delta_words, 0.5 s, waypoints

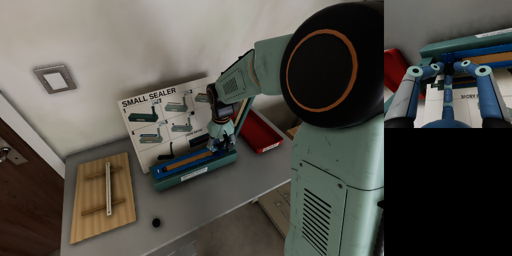R 107 534 439, 8 99 7, -95 6 32, 20, tips 0 -17 146, 18 10 144, -14 8 146. Base. Camera 635, 0 71 71, 100 0 0

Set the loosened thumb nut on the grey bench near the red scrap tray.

R right 1 up 6 near 3 cw 1 close 15t500507497i496498498m507493496 B500500500
